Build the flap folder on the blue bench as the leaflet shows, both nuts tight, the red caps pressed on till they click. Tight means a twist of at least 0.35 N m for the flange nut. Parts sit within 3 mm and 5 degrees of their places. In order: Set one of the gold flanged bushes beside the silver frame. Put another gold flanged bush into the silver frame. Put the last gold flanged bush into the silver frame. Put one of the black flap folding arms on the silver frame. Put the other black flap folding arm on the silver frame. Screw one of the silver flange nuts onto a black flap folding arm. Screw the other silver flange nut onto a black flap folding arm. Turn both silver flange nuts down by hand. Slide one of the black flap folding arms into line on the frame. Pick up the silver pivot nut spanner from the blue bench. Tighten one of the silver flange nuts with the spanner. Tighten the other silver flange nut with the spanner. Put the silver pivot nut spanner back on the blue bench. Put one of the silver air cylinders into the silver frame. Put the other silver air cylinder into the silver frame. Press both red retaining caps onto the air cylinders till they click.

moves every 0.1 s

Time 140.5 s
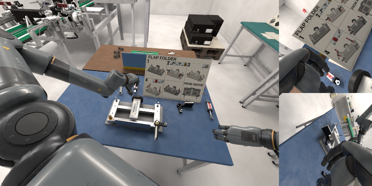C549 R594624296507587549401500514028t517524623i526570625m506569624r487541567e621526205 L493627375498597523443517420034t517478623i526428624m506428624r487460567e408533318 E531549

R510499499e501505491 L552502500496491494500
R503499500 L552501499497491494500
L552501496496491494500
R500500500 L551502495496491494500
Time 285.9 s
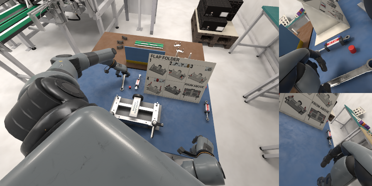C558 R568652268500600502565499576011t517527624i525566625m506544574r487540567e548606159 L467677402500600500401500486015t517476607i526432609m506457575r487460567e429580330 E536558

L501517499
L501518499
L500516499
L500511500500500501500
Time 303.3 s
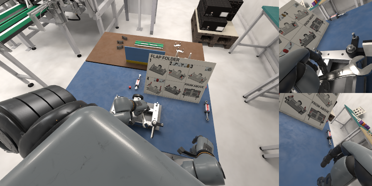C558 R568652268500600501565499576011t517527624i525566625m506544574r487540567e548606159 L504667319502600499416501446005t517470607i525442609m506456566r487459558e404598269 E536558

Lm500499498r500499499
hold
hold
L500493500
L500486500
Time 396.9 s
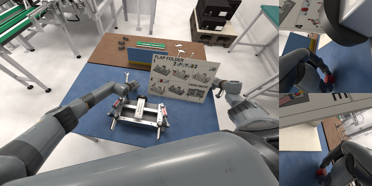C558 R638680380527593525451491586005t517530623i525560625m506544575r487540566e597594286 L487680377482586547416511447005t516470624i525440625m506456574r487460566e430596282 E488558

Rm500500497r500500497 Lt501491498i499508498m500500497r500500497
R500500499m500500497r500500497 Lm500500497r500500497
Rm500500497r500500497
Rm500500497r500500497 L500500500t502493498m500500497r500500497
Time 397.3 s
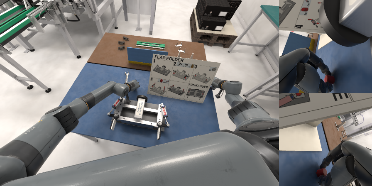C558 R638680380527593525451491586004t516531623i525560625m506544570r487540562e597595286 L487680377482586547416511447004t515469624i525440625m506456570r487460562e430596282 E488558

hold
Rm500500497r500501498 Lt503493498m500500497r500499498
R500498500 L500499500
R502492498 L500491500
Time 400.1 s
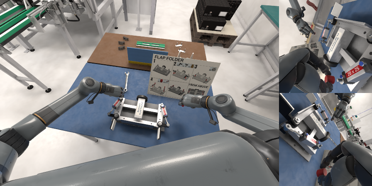C558 R567652326503593536405491530004t517531623i525560625m506544567r487542559e624564238 L469655346522586546404511525004t516469623i525441625m506456566r487459559e396593260 E488558

R453499508501487501500
R456501509501488501500
R460503509501490501500
R465504510501492500500
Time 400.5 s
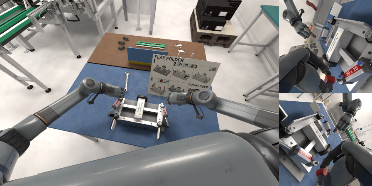C558 R545653330495593537401491511004t518531623i525560625m506544567r487542559e624567254 L469656346522586546404511525004t516469623i525441625m506456566r487459559e396593260 E488558

R469505510501493500500
R476505508500495501500
R484504505500497501500e494514509
R491501502e496509503 L500500499
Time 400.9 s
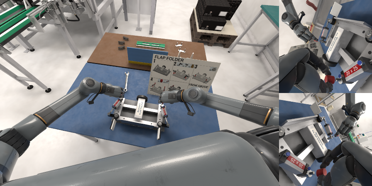C558 R536655333493592538401490505004t518531623i525560625m506544567r487542559e621572262 L469656346521586546404511525004t516469623i525441625m506456566r487459559e396593260 E488558

Re499503500
Rt500505499
hold
R500501500
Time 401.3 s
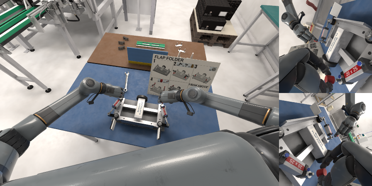C558 R536655333493592538401490505004t517531623i525560625m506544567r487542559e620573263 L469656346522586546404511525004t516469623i525441625m506456566r487459559e396593260 E488558

R501504499499500501500 L499501501499500499500
R502506498498500503500 L499502501499500497500
R502507498498500503500 L500503500499500496500
R501508498 L501503500499500497500
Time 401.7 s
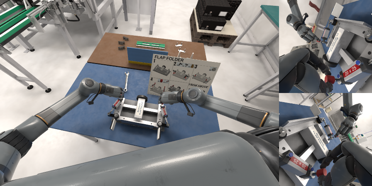C558 R536657332490593535401487505004t517531623i525560625m506544567r487542559e620577260 L468657346525586544404515525004t516469623i525441625m506456566r487459559e397594260 E488558

R501509500499500501500 L500504500499500498500
R500509500 L499506501499500498500
R500506500 L500508501
L500508500
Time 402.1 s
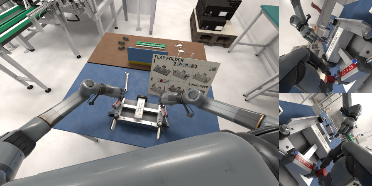C558 R536660332489593534401486505004t517531623i525560625m506544567r487542559e618580259 L469659347527586543405518525004t516469623i525441625m506456566r487459559e399596260 E488558

L500506499
hold
hold
hold
Rt502512497i499488495r500500501 Lt503486496i499515494r500499500
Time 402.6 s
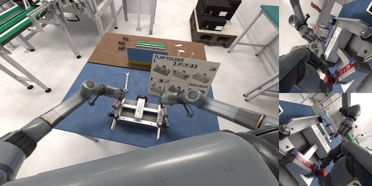C558 R536660332489593535401486505004t517531623i525560625m506544567r487542559e618580259 L469660346527586543405517525004t516469623i525441625m506456566r487459559e400597260 E488558

Rt503521493i498479491 Lt504477492i498524489
Rt504527490i498474487m500501499r500500499 Lt505471489i498530485m500500499r500499499
Rm500501498 Lt505475491i498526487m500499498r500499498
R500502500t507526490i498474487r500500498 L499502500i498525488
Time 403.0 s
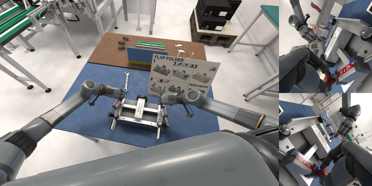C558 R536660332489593534401486505001t514533623i525559624m506544566r487542559e618580259 L469660346527586543405517525002t514467623i524442625m506456566r487458559e400597260 E488558

R500505501m500500498 L499505500t507475491i498526487m500500498
R500507501r500501499 L499508500m500500499r500500499
R500508501 L499508500t508473489i498529485
L499507500
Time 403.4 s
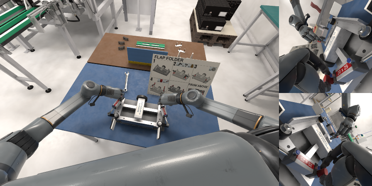C558 R536662333488593535401486505001t514533623i525558624m506545564r486543557e617582260 L468662347527586544405518525001t513466623i524442625m506455564r486457557e400598260 E488558

hold
Lt511474490
Rt510526489
hold
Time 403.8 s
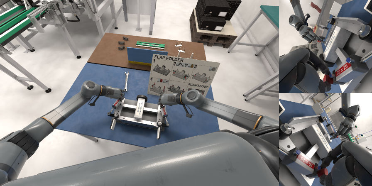C558 R536662332488593535401486505001t514533623i525558624m506545564r486543557e617582260 L469662347527586544405518525001t513466623i524442625m506455564r486457557e400598260 E488558

R500503501 L498503500
R500500501 L498500500
R500498501 L499498500
R500496501 L499497500
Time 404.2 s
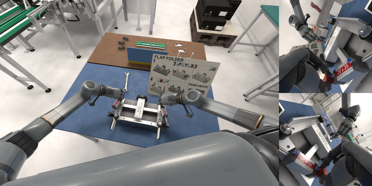C558 R536661332489593534401486505001t515533623i525558624m506545564r486543557e618580259 L469661346527586543405518525001t514466623i524442625m506455564r486457557e400597259 E488558

L498497500
hold
hold
R500497500t504514496i499486495 L499497499t505486496i499516494
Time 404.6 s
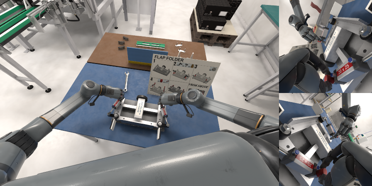C558 R536661332489593534401486505002t516533623i525558624m506545564r486543557e618580259 L468661346527586543405518525002t515467623i524442625m506455564r486457557e400597259 E488558

Rt499500500i500499500 Lt499500500i500501500
R500497500t500499500i500501500 L499498499t499501500i500499500
Rt500499500 Li500499500
Rt500499499i500501499 Lt500501499i500499499
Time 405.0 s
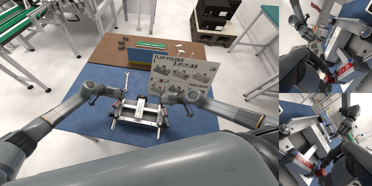C558 R536660332489593535401486505006t516530623i525561625m506545564r486543557e618580259 L469661346527586543405517525005t514469624i525439626m506455564r486457557e400597260 E488558

Rt500498499i500502499 Lt501502499i500499499
Rt501492500i501509500m500499504r500499504 Lt502508500i501492499m500501504r500501504
Rt501492501i501510501m500499507r500499505 Lt502510500i501488499m500500506r500502506
Ri501507501m500499507r500499505 Lt502507501i501491500m500500506r500502507
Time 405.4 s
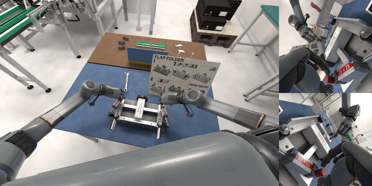C558 R536660332489593535401486505015t516524623i526569625m506544567r487542560e618580259 L468661346527586543405517525016t516476623i525432625m506456567r487459560e400597260 E488558

Ri500502500m500500506r500499505 Li500497500m500500506r500501505
Rm500500504r500499504 Lm500501505r500500504
Rr500499503
R500496500m500500502r500499502 L500496500m500500502
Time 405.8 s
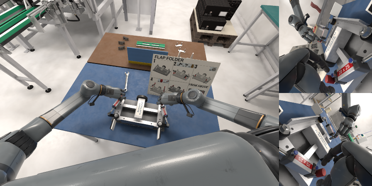C558 R536660332489593535401486505018t517521624i526571625m506543574r487541565e618580259 L468661346527586543405517525020t517479624i526428625m506456574r487460566e400597260 E488558

R500488500 L500488500
R501477500 L499478500
R502468498 L498468499
R510468492 L488467497
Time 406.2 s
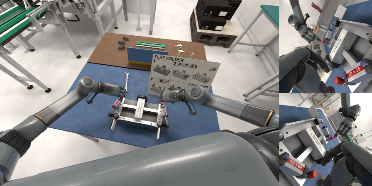C558 R537653332489593535401486505019t517521624i526571625m506543575r487540566e621572260 L468654346527586544405517525020t517479624i526428625m506456575r487460566e396593259 E488558

R522475484 L473474493
R531484477 L463483489
R536491474 L458490487
R538495474e501489453 L456495487
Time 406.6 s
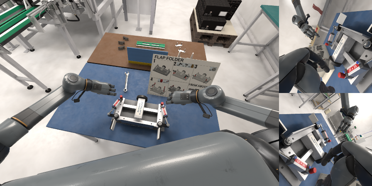C558 R549643323489593535401486505018t517521624i526571625m506543575r487540566e625561247 L453643342527586544405517525020t517479624i526428625m506456575r487460566e387587252 E488558

R539496474500500499500e497492453 L456496489
R538497475e495491456 L457496490
R536497477 L461496491
R530498481 L468497492
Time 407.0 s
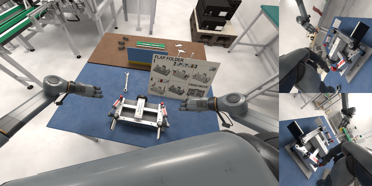C558 R565641313489593535401486505018t517521624i526571625m506543575r487540566e623557228 L435641338527586544405517525020t517479624i526428625m506456575r487460566e382583244 E488558

R522499486 L477498494
R514500492 L486500497
R506500497
R502500500 L499500501
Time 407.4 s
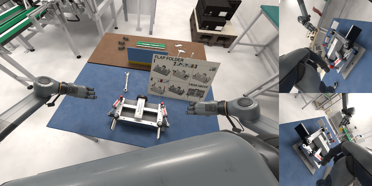C558 R571640309489593535401487505018t517521624i526571625m506543575r487540566e622556222 L428641336527586544405517525020t517479624i526428625m506456575r487460566e381581242 E488558

hold
hold
hold
hold
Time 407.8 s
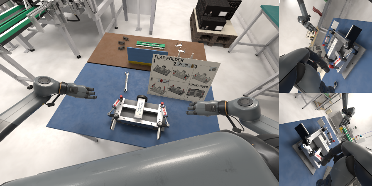C558 R571640309489593535401487505018t517521624i526571625m506543575r487540566e622556222 L428641336527586543405517525020t517479624i526428625m506456575r487460566e381581242 E488558

hold
hold
hold
hold
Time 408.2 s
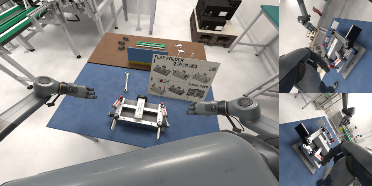C558 R571640309489593535401487505018t517521624i526571625m506543575r487540566e622556221 L428641336527586543405517525020t517479624i526428625m506456575r487460566e381581242 E488558

hold
hold
hold
hold
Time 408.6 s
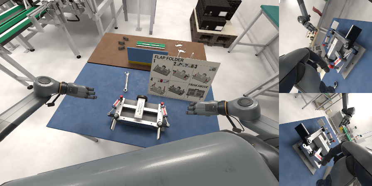C558 R571640309489593535401487505018t517521624i526571625m506543575r487540566e622556222 L428641336527586543405517525020t517479624i526428625m506456575r487460566e381581242 E488558

done
